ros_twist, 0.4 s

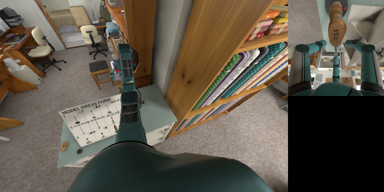R 656 -81 1065, 0 40 -92, -88 44 19, 59, tips 0 -38 153, 33 19 153, -32 19 152. Base. Head -24 52. Camera 99 -31 1543, 56 -25 -79, -41 -91 0

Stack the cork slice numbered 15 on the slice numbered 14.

twist: {linear: {x: 0.011, y: 0.038, z: 0.118}, angular: {x: 0.12, y: 0.06, z: -0.20}}
gripper: {position: 0.053}
thumb: {thumb_x: 0.000, thumb_y: 0.008, thumb_z: 0.000}
index: {index_x: -0.007, index_y: -0.006, index_z: -0.002}
middle: {middle_x: 0.006, middle_y: -0.004, middle_z: -0.002}
cmd_vel: {linear: {x: 0.000, y: 0.000}, angular: {z: 0.000}}
head: {pan: 0.00, tilt: 0.00}
